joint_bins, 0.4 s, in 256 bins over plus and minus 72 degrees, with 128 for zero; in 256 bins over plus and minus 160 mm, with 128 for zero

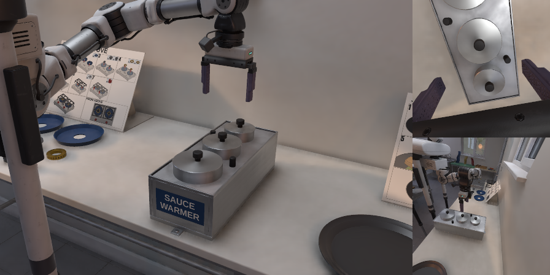R joints -8 107 75 100 71 101 84, 583 -339 1137, 1 0 -100, 0 100 0, 110. Torso joints 687. Base. Camera -304 -757 1445, 81 43 -41, 48 -88 2

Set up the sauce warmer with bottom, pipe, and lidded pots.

128 128 128 128 128 128 128 255 128 128 128 128
